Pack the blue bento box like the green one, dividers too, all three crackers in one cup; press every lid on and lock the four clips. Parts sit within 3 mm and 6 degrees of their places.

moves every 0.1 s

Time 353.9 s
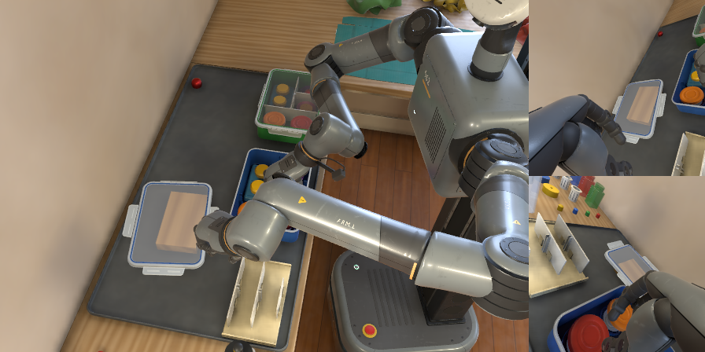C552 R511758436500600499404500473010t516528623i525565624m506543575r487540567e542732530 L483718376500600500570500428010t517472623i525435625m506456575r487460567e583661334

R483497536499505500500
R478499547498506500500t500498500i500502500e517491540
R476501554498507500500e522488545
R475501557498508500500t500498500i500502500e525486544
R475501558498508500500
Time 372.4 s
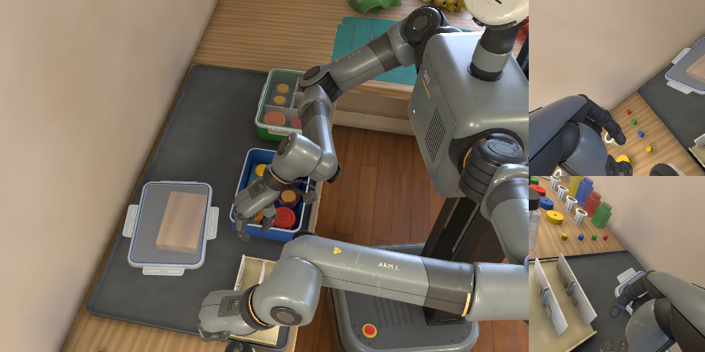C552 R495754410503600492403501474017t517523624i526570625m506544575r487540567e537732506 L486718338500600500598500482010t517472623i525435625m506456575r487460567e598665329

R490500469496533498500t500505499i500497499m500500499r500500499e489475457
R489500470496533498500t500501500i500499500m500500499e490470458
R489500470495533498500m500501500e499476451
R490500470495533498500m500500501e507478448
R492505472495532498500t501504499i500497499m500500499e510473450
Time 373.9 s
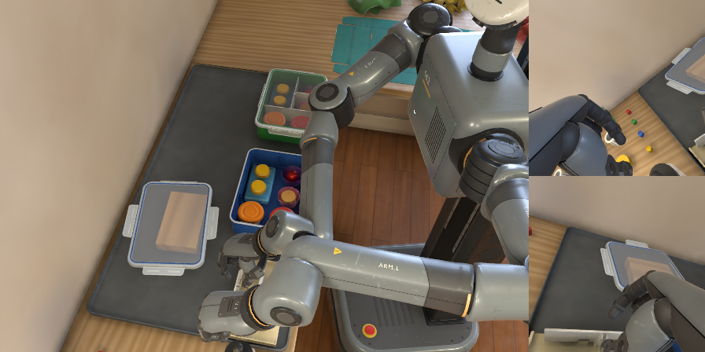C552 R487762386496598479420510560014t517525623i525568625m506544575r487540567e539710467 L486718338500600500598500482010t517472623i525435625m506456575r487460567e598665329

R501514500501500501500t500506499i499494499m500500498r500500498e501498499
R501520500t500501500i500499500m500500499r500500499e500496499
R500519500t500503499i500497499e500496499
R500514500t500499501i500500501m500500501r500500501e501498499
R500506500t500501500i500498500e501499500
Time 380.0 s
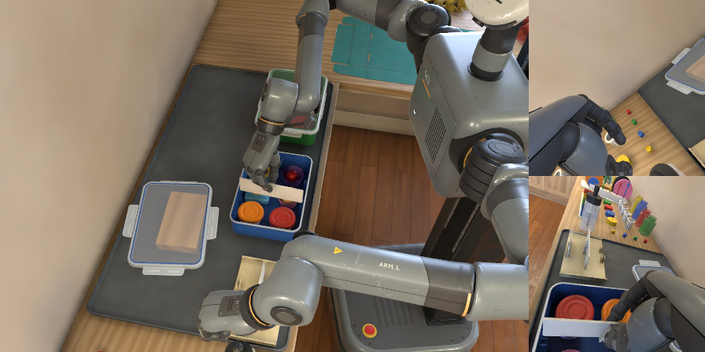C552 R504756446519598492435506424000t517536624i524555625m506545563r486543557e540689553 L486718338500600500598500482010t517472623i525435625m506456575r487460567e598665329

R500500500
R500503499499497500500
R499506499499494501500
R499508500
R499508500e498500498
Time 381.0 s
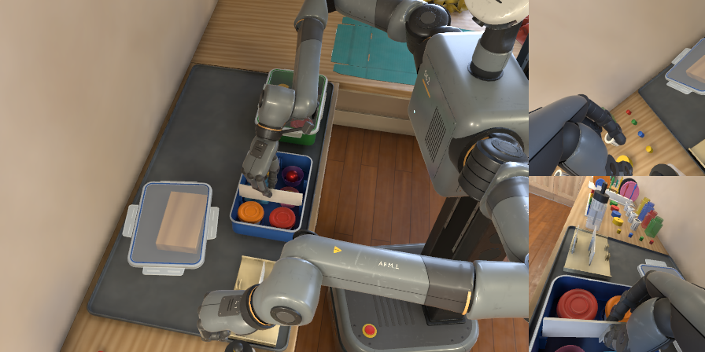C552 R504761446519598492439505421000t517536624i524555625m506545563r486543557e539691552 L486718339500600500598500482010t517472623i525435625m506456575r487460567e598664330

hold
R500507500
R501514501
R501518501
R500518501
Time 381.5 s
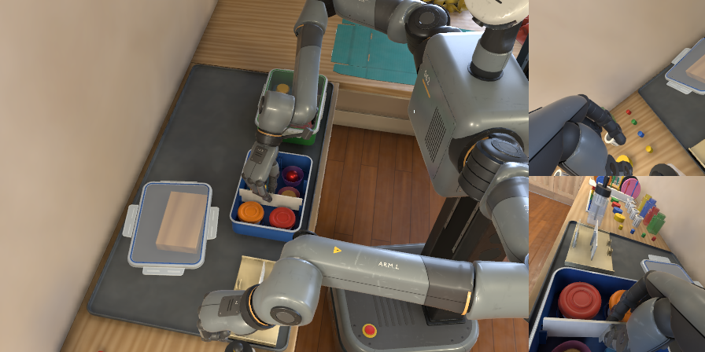C552 R504767446519598492439505421000t517536624i524555625m506545563r486543557e539694552 L486718338500600500598500482010t517472623i525435625m506456575r487460567e598664330

R501515500
R500511500t503510497i499491496
R500506500t501504499i500497499
R500502500t500499500i500501500
Ri500501500
Rt500498500i500502500
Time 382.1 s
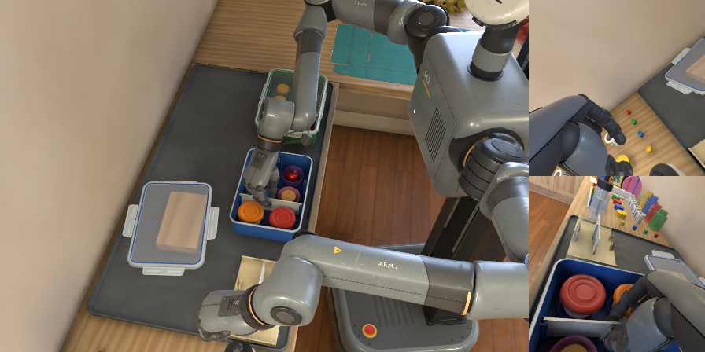C552 R504771446519598492439505421000t516534624i524558625m506545563r486543557e539697551 L486718338500600500598500482010t517472623i525435625m506456575r487460567e598664330

Rt500498500i500502500
Rt500497500i500502500
Rt501498500
Ri500501500m500499505r500498504
Ri500501500m500498507r500498506
Rm500499508r500498507
Rm500500506r500499505
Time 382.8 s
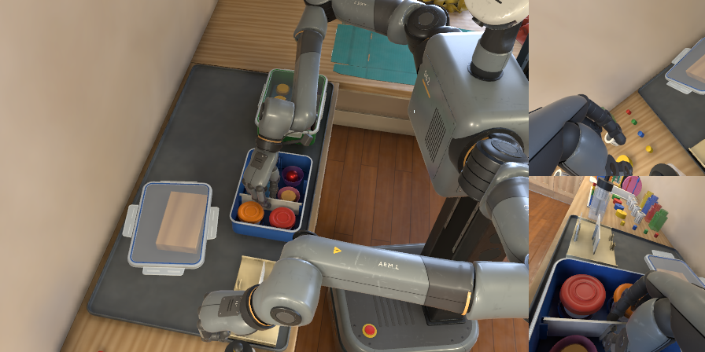C552 R504772446519598492439505421003t517532624i525560625m506543570r487541562e539697551 L486718338500600500598500482010t517472623i525435625m506456575r487460567e598664330

Rm500501504r500500504
Rm500501503
Lt500504501i501494502m500500504
Rm500500501r500500501 Lt500516502i502481503m500496521
Lt500526502i502474502m500473542
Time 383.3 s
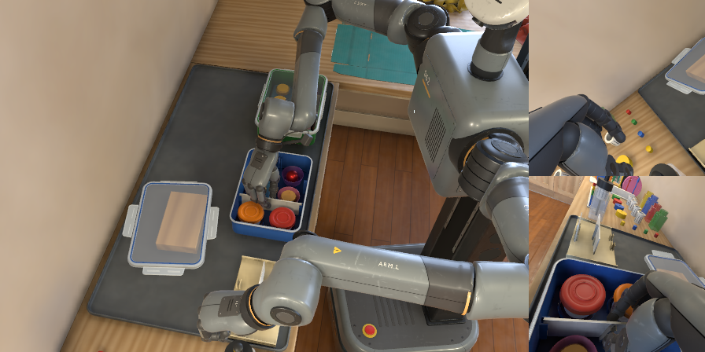C552 R504771446519598492439505421004t517532624i525560625m506544575r487541566e539697551 L486718338500600500598500482019t517478625i526427627m506456582r487460567e598664330

Lt500534498i503469497m500448543
Lt500525496i502479496m500448526
Lt500515496i501486496m500467507
Lm500484499
Lm500491499
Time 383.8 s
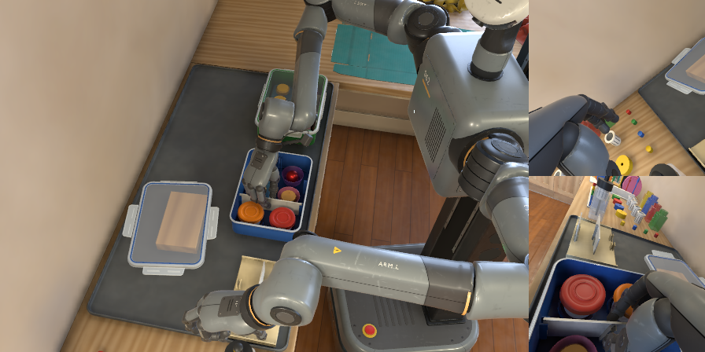C552 R504771446519598492439505421004t517532624i525560625m506544575r487540567e539697551 L486718338500600500598500482096t517512622i529394623m506399625r487460567e598664330

Lm500494500
hold
hold
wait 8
R500489500 L502504507t500496502i500504502m500504500
R500478501 L504508514t500495502i499505502m500505500
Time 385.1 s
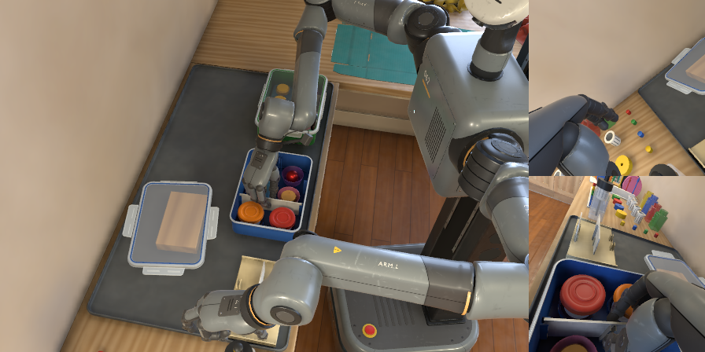C552 R504771446519598492439505421004t517532624i525560625m506544575r487540567e539696551 L486718339500600500598500482096t517513622i529394623m506393625r487460567e599664330

R498472506 L505510517
R494471514500499501500 L505510517t500499500i500504500
R486475528501500502500 L506510517t500497500i500503500m500504500
R480480541502500503500 L506510518500501500500t500495501m500503500r500500499
R476486550502500504500e523479521 L505510518t500497500i500501500r500501500
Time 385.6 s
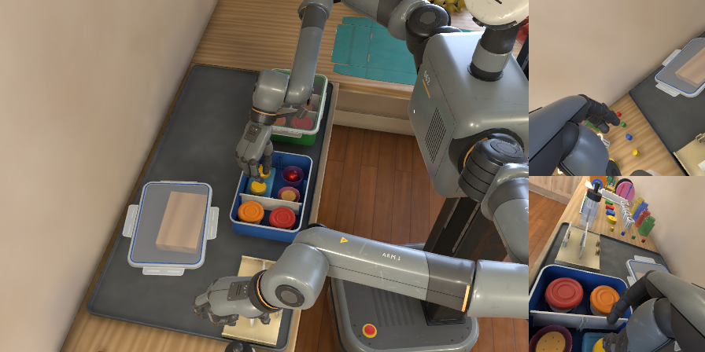C552 R499756458516599493439504421004t517532624i525560625m506544575r487540567e545686559 L489724349500600500598500481089t517506623i528401625m506400625r487460566e600665329

R474490554502500504500e523481518 L505510518t500495500i500505500m500505500r500500501
R473492556502500504500e523485517 L505511517t500496500r500500501
R473492556502499505500e521490514 L505511517t500495500i500504500m500505500
R473491555503499505500e518492511 L505510518t500495500i500504500m500505500
R474492555503500504500e515493508 L505511518t500497500i500501500m500501500r500500499
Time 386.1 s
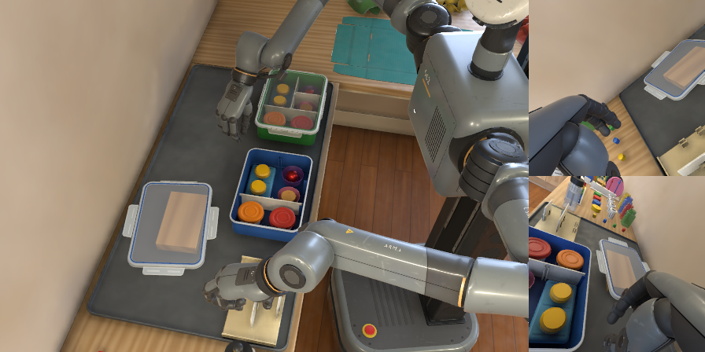C552 R484752487507600497440502420004t517532624i525560625m506544575r487540567e557678567 L492730358500600500598500481075t517499624i528407625m506406625r487460567e600665329

R474492553502500504500 L505510517t500493500i500503500m500504500r500500497
R477493547502500504500 L505510517t500496500i500504500m500505500r500500499
R482495536502500503500 L505511517t500496500r500500501
R488496525501500502500 L505511517t500496500i500504500m500505500
R494498513501500501500 L505511516t500496500i500504500m500505500
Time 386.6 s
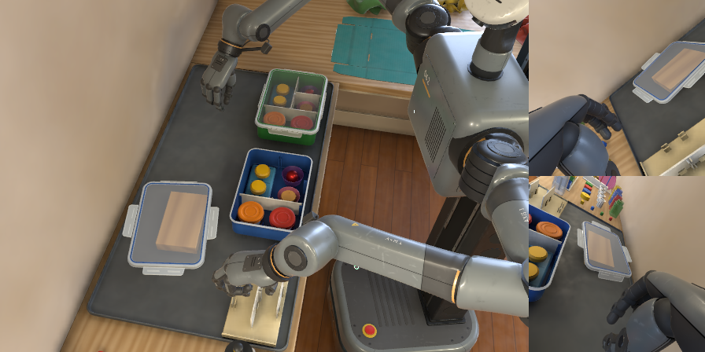C552 R473748509501600499439500421004t517532624i525560625m506544575r487540567e562677570 L494735368500600500598500481064t517493624i527412625m506413625r487460567e599666329

L504512515t500496500i500504500m500505500
L504513514500501501500t500496500i500504500m500505500
L504514513t500496500i500505500m500505500
L504515513t500496500i500505500m500505500
L503516512t500496500i500505500m500505500
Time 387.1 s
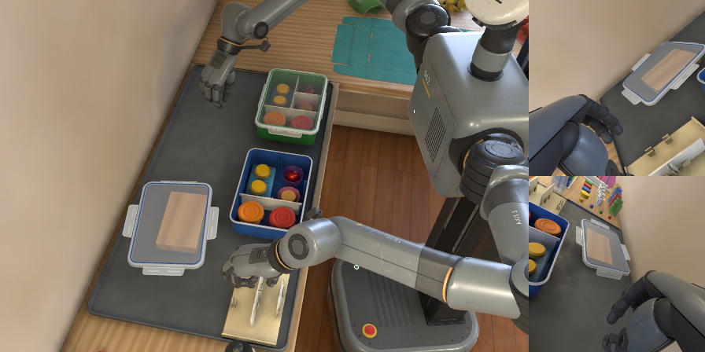C552 R472748510501600500439500421004t517532624i525560625m506544575r487540567e562677570 L496742375500600500598500480050t517487624i527419625m506421625r487460567e596667329

L503518511t500496500i500505500m500505500
L503518509t500496500i500505500m500505500
L503518509t500496500i500505500m500505500
L503518509t499496500i499505500m500505500
L502519508t499496500i499506500m500505500
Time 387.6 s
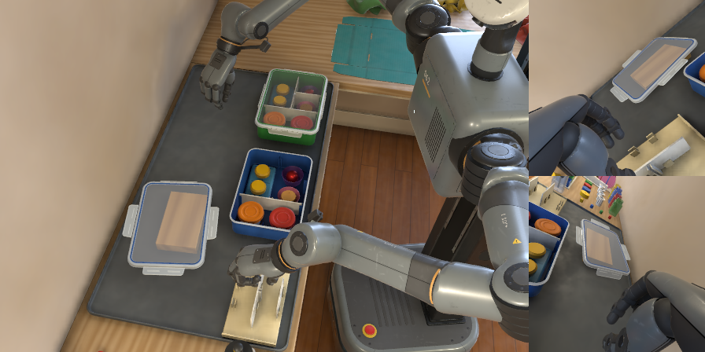C552 R472748510501600500439500421004t517532624i525560625m506544575r487540567e562677570 L498752380500600499598500480036t517481624i526427625m506428625r487460567e591670329

L502519506501501500500t500496500m500503500
L501520504t500495500
L501520502500500500500t500497499i500502499m500502499r500500499
L501513501t500498500i500501500m500501500r500500499
Lm500499500r500500501
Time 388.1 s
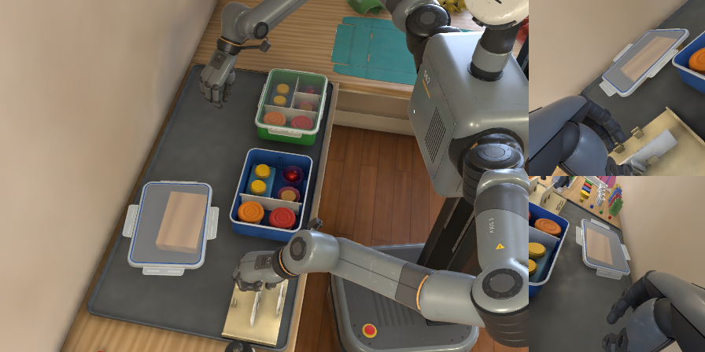C552 R472748510501600500439500421004t517532624i525560625m506544575r487540567e562677570 L499762382500600500598500480026t517475623i525432624m506432624r487460566e587674329

Li500499500m500499500r500500501
hold
hold
hold
L501509498t500498499
L502517497500501500500t500494499i500502500m500502500r500500498
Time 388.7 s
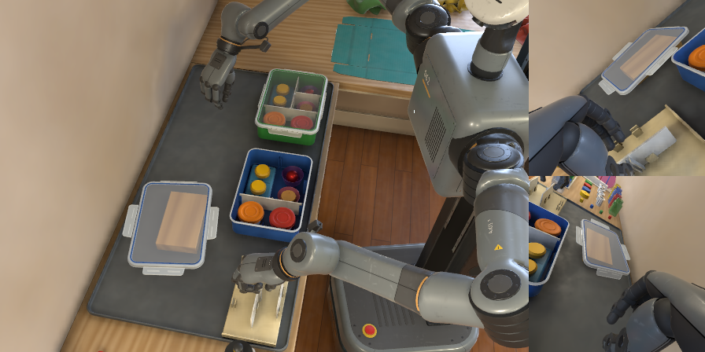C552 R472748510501600500439500421004t517532624i525560625m506544575r487540567e562677570 L499763382500600500598500480027t517475624i526431624m506431624r487460567e587674329

L501520498t500497500i500504500m500503500r500500499
L500518499t500498500i500501500m500501500
L500510500t500501500i500501500m500501500r500500501
Lt500498500i500501500m500501500
Lt501494498i500504499m500503499r500500498
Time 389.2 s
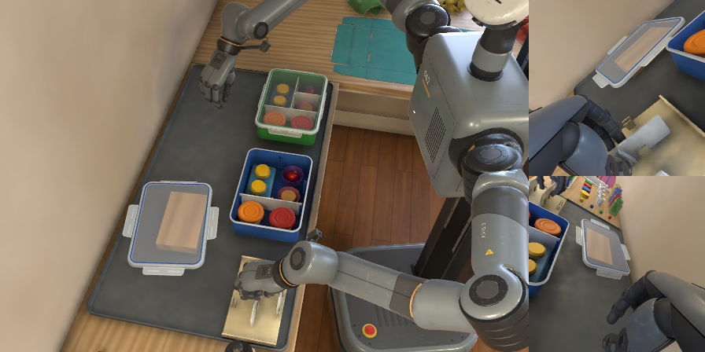C552 R472748510501600500439500421004t517532624i525560625m506544575r487540567e562677570 L499770382500600500598500479020t517471623i525434624m506434624r487460567e585677329

Lt500497500i500504500m500504500r500500501
Lt500498501m500504501r500500501
Li500502501m500503501r500500501
Lt500498500i500504500m500504500
L500500500t500496500i500505500m500505500
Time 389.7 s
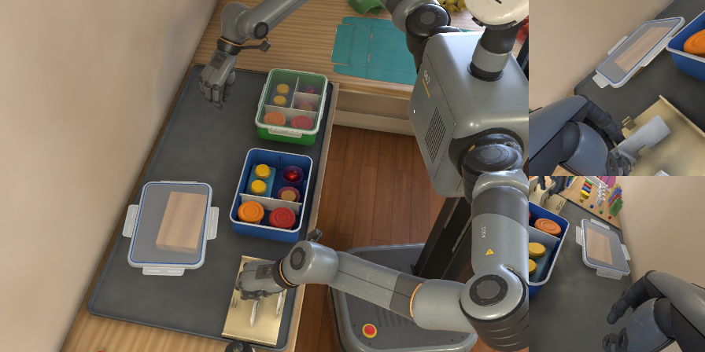C552 R472748510501600500439500421004t517532624i525560625m506544575r487540567e562677570 L499770382500600500598500479010t517467623i525440625m506440625r487460567e585677329

Lt500495500i500505500m500505500
Li500505500m500505500
Lt500498499i500501499m500501499
Lt501493498i500503499m500503498r500500499
Lt501488496i500504498m500505497r500500497
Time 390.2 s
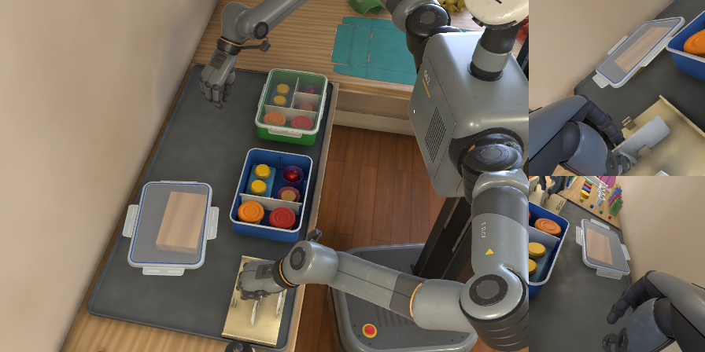C552 R472748510501600500439500421004t517532624i525560625m506544575r487540567e562677570 L499770382500600500598500479006t517465624i524442625m506443625r487460566e585677329

Lt501487496i500506498m500506497
Lt501487496i499507498m500507497r500500497
Lr500500497
Lr500500497
Lr500500497
L500499500
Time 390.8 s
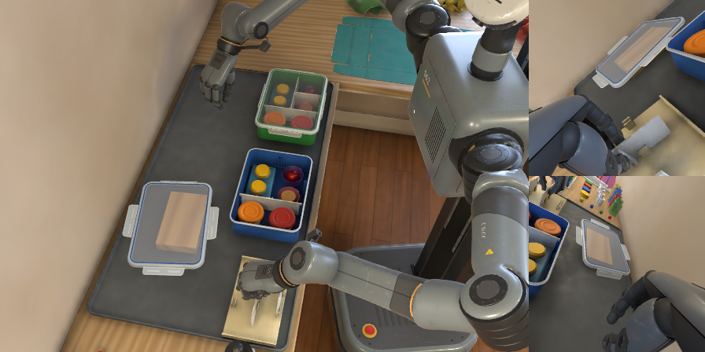C552 R472748510501600500439500421004t517532624i525560625m506544575r487540567e562677570 L499770382500600500598500479004t517464623i524443625m506443624r487460561e585677329

L501490500r500499497
L501479500e508487500
L501470501e510483501
L501465504r500499498
L502467515
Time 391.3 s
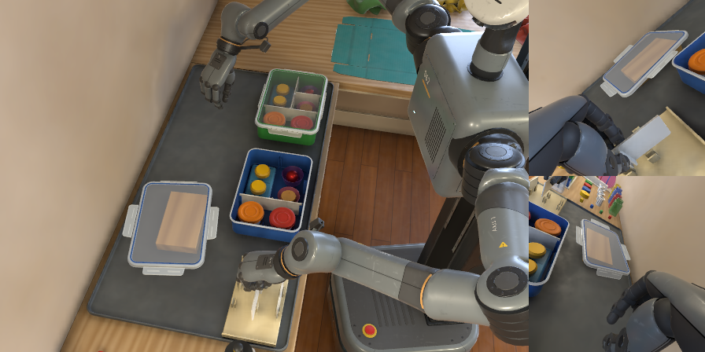C552 R472748510501600500439500421004t517532624i525560625m506544575r487540567e562677570 L499759382500600500598500479004t517464623i524443625m506443624r487458557e589672329

L504474529
L506484544
L507492555
L508497560
L508499561501499500500e455503518
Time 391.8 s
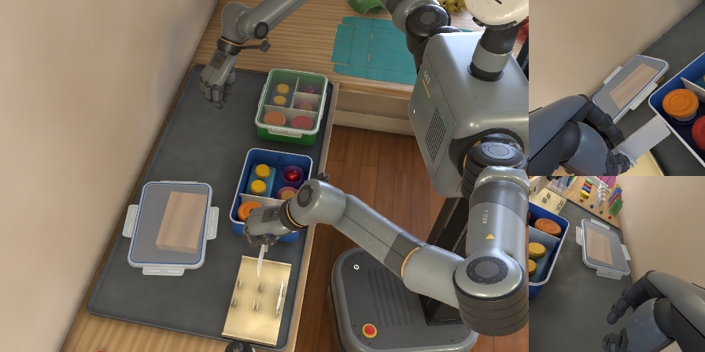C552 R472748510501600500439500421004t517532624i525560625m506544575r487540567e562677570 L502751406500600500598500479004t517464623i524443625m506443624r487458556e577671332

L508500561e452503524
L509500561e452505528
L509499561e452506536
L508499561e454505541
L508500559e458505546
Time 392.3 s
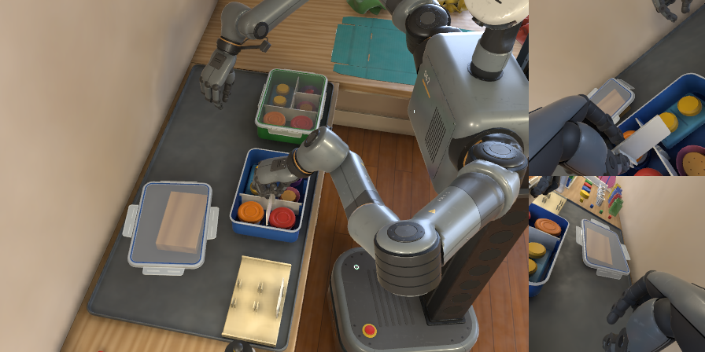C552 R472748510501600500439500421004t517532624i525560625m506544575r487540567e562677570 L507751439500600500598500480004t517464623i524443625m506443624r487458556e551674350

L509499557e464505547
L508499549501499500500e472505542
L507501538e480506536
L504506523e488507523
L502512511e494507512
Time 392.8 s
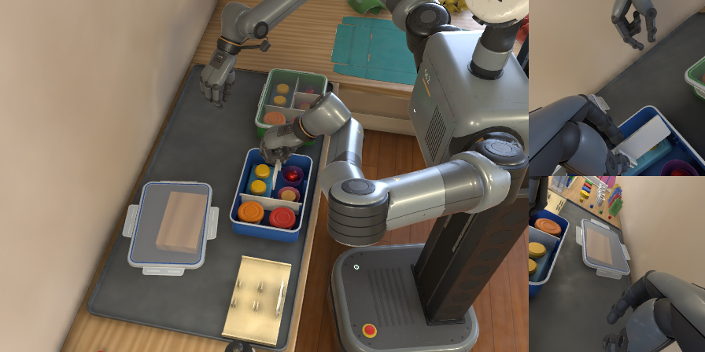C552 R472748511501600500439500421004t517532624i525560625m506544575r487540567e562676570 L510752463500600500598500481004t517464623i524443625m506443624r487458556e538676370

L500509503e498506504
hold
hold
hold
L499505498501502502500
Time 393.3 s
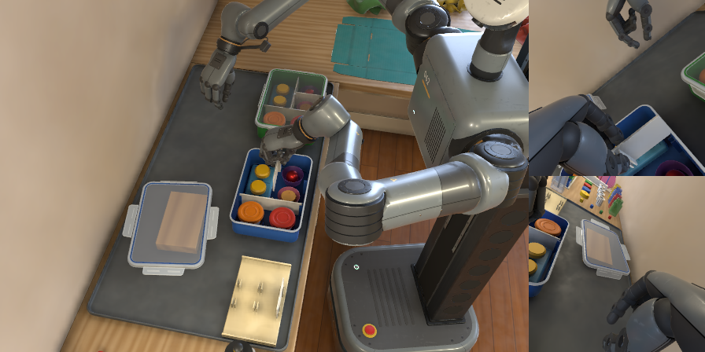C552 R472748510501600500439500421004t517532624i525560625m506544575r487540567e562677570 L510754463500600500598500481004t517464623i524443625m506443624r487458556e537678371

L498511496501503504500
L499514496
L500513498
L500511500
L500509501
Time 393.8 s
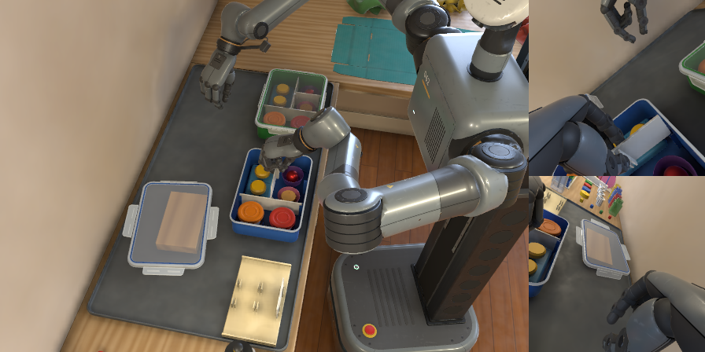C552 R472748510501600500439500421004t517532624i525560625m506544575r487540567e562677570 L510760462497600501598503478004t517464623i524443625m506443624r487458556e537683370

L500506500
hold
hold
hold
L501511500
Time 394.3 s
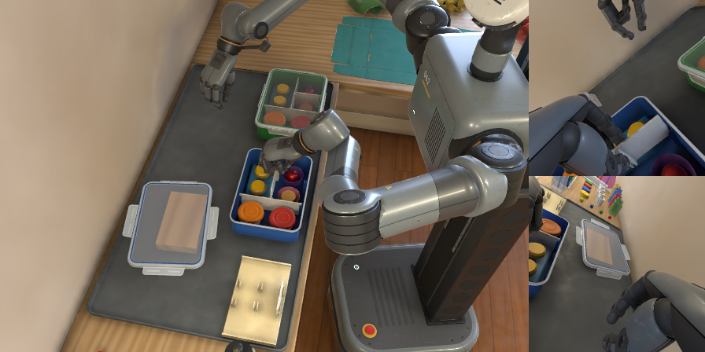C552 R472748510501600500439500421004t517532624i525560625m506544575r487540567e562677570 L509762462497600501598504478004t517464623i524443625m506443624r487458556e537684370

L500522500e497511503
L500524500
L500519500t501491497i500506498m500504499r500499500
L501511500t500497499i500502499m500501499r500499500
Lt500501500i500499500m500499500r500501500
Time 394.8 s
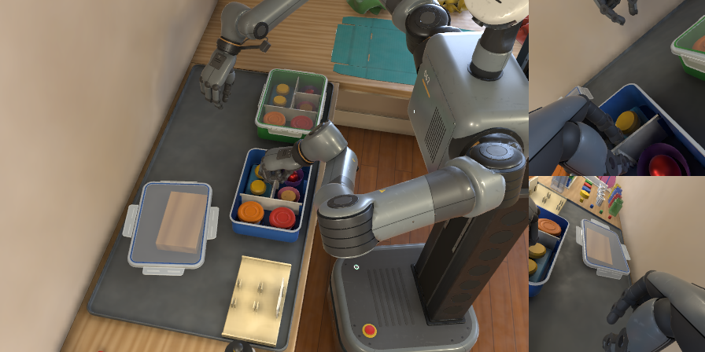C552 R472748510501600500439500421004t517532624i525560625m506544575r487540567e562677570 L509771462497600501598503478006t517465624i524442625m506443625r486457556e536689372

Lt500501500i500498500r500501500
L501501499t500502500i500498500m500498500
Lt500502500i500498500m500498500
Lt500502500i500498500m500498500
Lt500501500i500498500m500498500r500500501
L500497500r500501505
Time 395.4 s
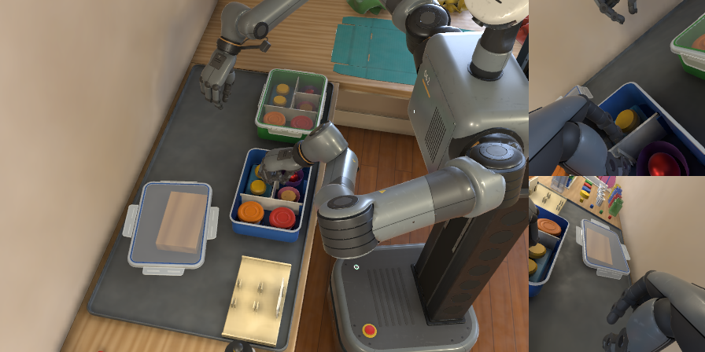C552 R472748510501600500439500421004t517532624i525560625m506544575r487540567e562677570 L510772462497600501598503478012t517468624i525439625m506439625r487458556e536690372

L500488500r500501505
L500478499r500501505
L500472493r500501506e505480490
L500471483t500501500m500499500e510477481
L500477466e519478466
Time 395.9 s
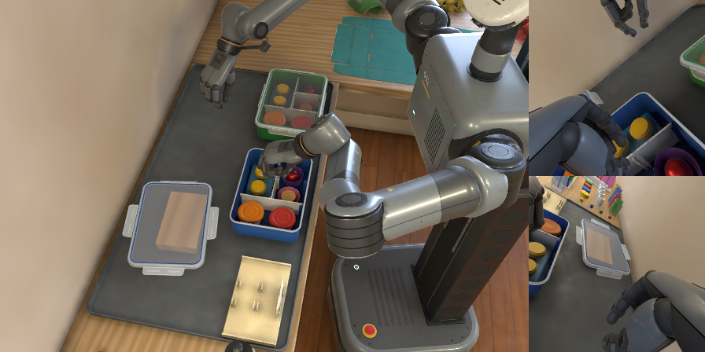C552 R472748511501600500439500421004t517532624i525560625m506544575r487540567e562677570 L510761459497600501598503478013t517468624i525438625m506439625r487460565e539682367

L500484451500500499500t500501500i500499500m500499500e529481456
L500493440t500501500e539487450
L499498436499500499500t500501500i500499500m500499500e546491450
L500500435499499499500e551492456
L499500436499499499500t500501500i500499500m500499500e555491461
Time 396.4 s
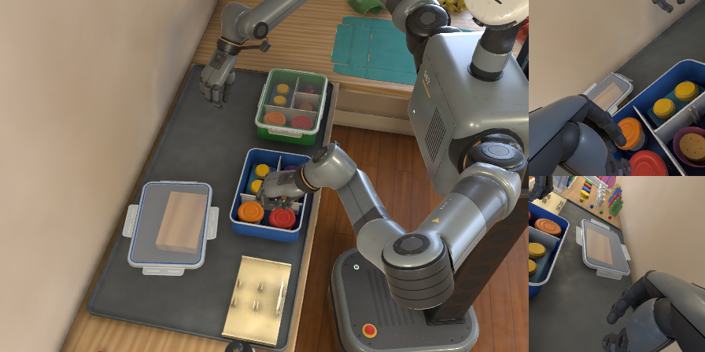C552 R472748510501600500439500421004t517532624i525560625m506544575r487540567e562677570 L510757428498600501598502479015t516469624i525437625m506437625r487460566e560675341

L499500436m500499500e557491469
L500500435t500502500i500498500m500499500
L500500435499499499500i500499500m500499500
L500501437499499498500i500499500m500499500
L499502444m500499500
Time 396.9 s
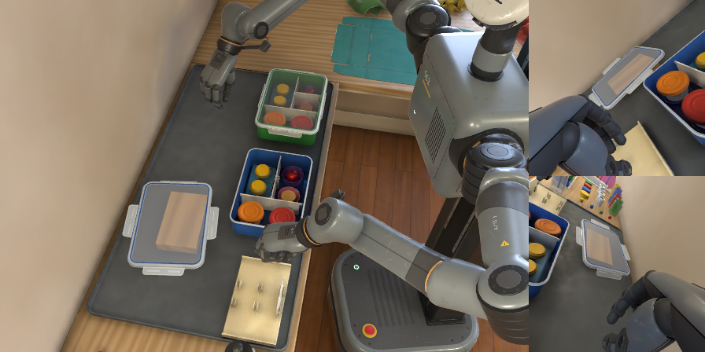C552 R473748510501600500439500421004t517532624i525560625m506544575r487540567e562677570 L510757393500600501598501480019t516471624i525435625m506436625r487460566e591671329

L499503454
L500510471
L500515486
L500512495
hold
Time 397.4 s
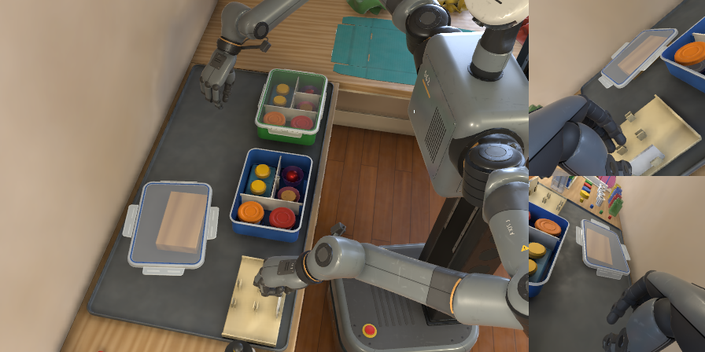C552 R472748510501600500439500421004t517532624i525560625m506544575r487540567e562677570 L510761379500600501598500480019t516471624i525435625m506435625r487460566e598671328

hold
hold
hold
L501508501t500499500i500501500
L502517501500501499500t501495499i500503499m500502499
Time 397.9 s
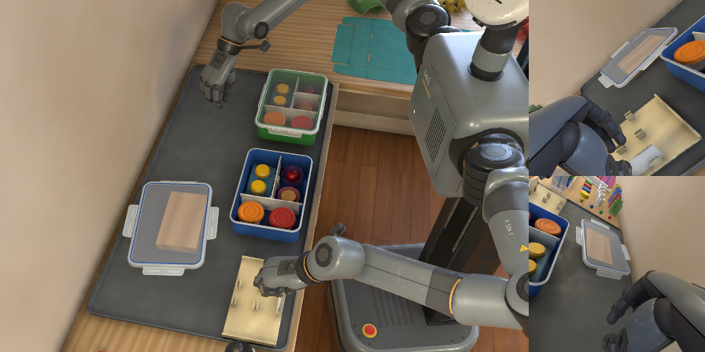C552 R472748510501600500439500421004t517532624i525560625m506544575r487540567e562677570 L510763380500600500598500480019t516471624i525435625m506435625r487460566e598672327

L502520501t500498500i500503500m500503500
L501518501500501500500t500498500i500502500m500502500
L500511500t501494498i500503499m500503499r500499498
Lt500499500i500501500m500501500r500500501
Lt500496499i500503499m500503499r500500499
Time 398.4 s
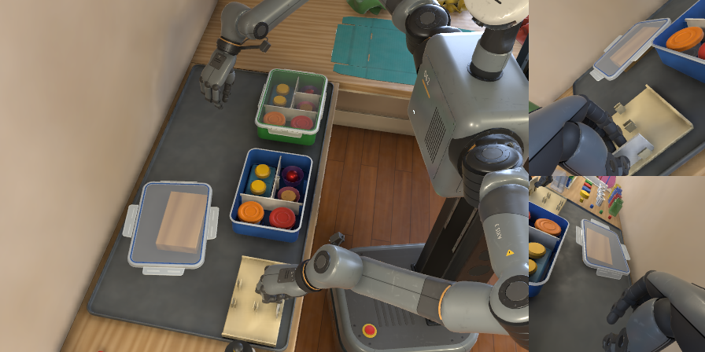C552 R472748510501600500439500421004t517532624i525560625m506544575r487540567e562677570 L510770380501600500598500478010t517466623i525440624m506439624r487460566e594674327

Lt500502501i500499500m500499500r500500501
Lt500497499i500502499m500502499r500500499
Lt500499501i500502501m500503501r500500501
Lt500498501
Li500503501m500503501
Lt500496500i500505500m500505500
Lt500495500i499506500m500505500
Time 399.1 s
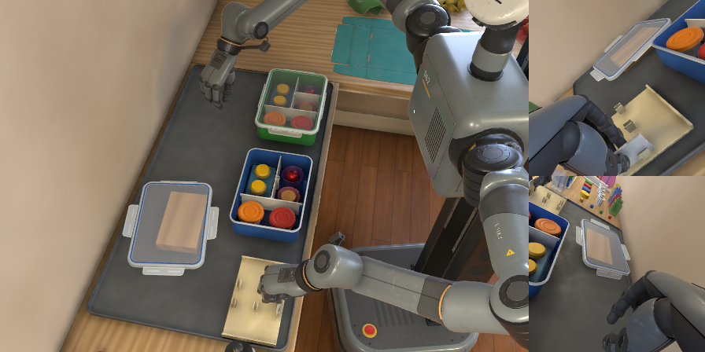C552 R472748510501600500439500421004t517532624i525560625m506544575r487540567e562677570 L510770380500600500598500478003t517463624i524444625m506444625r487460566e594674327

Lt500495500m500505500
Lt500497499i500502499m500501499
L501500500t501492497i500504498m500503498r500500498
Lt502487495i500506497m500505497r500500497
Lm500505497
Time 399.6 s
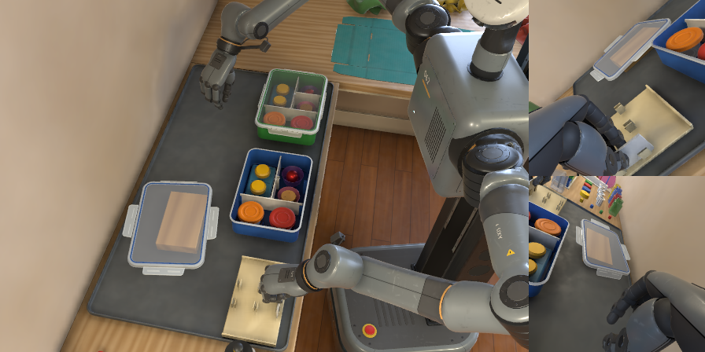C552 R472748510501600500439500421004t517532624i525560625m506544575r487540567e562677570 L511770380500600500598500478000t517461623i524446625m506446625r487460565e594674327

L500500500t501487495i499508497m500507497r500500497
Lr500500497
hold
Lr500500497
hold
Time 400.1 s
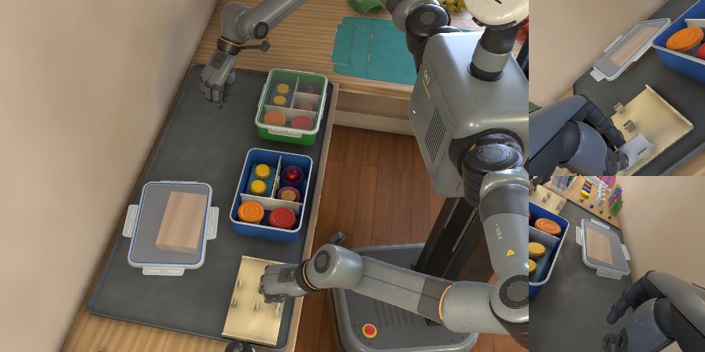C552 R472748510501600500439500421004t517532624i525560625m506544575r487540567e562677570 L510770380500600500598500478000t517461623i524446625m506446625r487460560e594674327

L500498500
L500490500r500499498
L500480500
L501470501
L501465503499501500500r500499499
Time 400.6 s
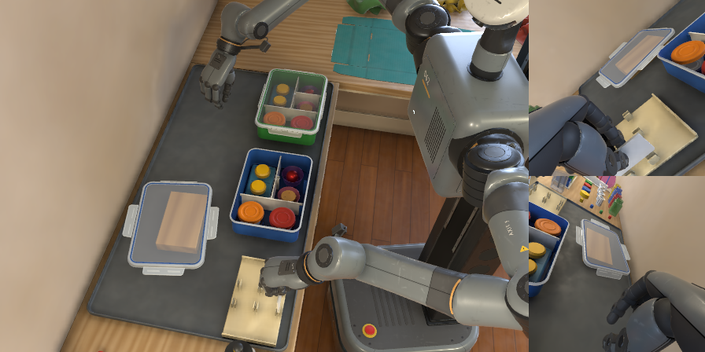C552 R472748510501600500439500421004t517532624i525560625m506544575r487540567e562677570 L510760380500600500598500478000t517461623i524446625m506447625r487459558e598672327

L502468515499509500500
L503474528500518500500
L504484543500525499500e482492504
L506493554500530499500e468486507
L506498559499533500500e458484511
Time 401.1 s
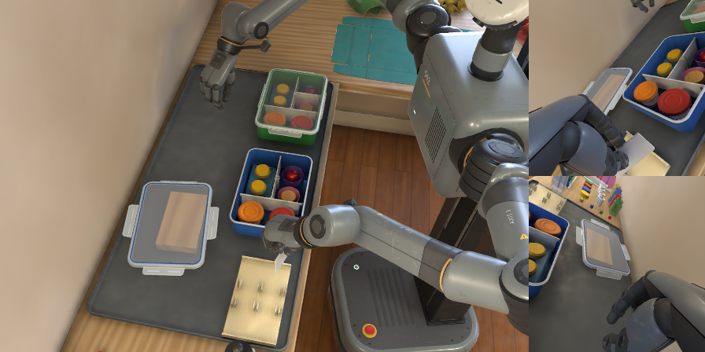C552 R472748510501600500439500421004t517532624i525560625m506544575r487540567e562677570 L513750401500600500581499441000t517461623i524446625m506447625r487458557e594667329

L506500560500533500500e452485516
L507500560500532500500e450484522
L507500560500532500500
L507500559500532500500
L506500560500533499500
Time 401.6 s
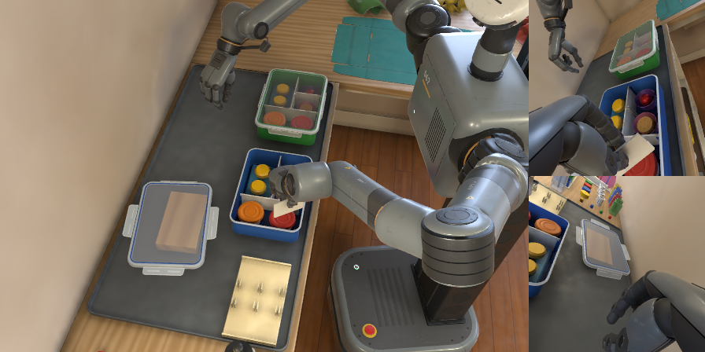C552 R472748510501600500439500421004t517532624i525560625m506544575r487540567e562677570 L516750433500600499532499405000t517461623i524446625m506447625r487458557e567658343

L506500560500532499500
L507500558501531499500
L507500548501526500500
L506501537501521500500
L504506523501513500500
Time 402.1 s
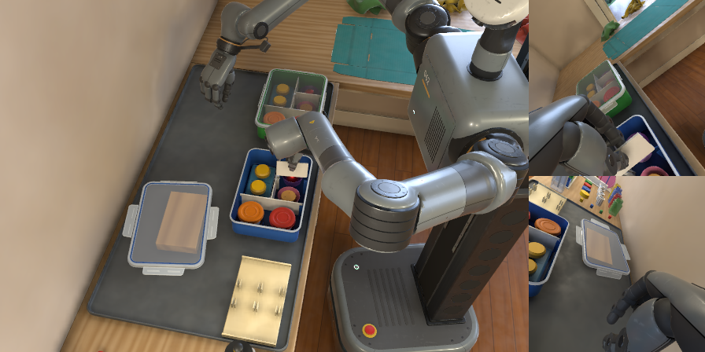C552 R472748511501600500439500421004t517532624i525560625m506544575r487540567e562677570 L519751459500600499484499401000t517461623i524446625m506447625r487458557e546665361

L502511511501506500500
L500509503
hold
L500500499500500500500
hold
hold
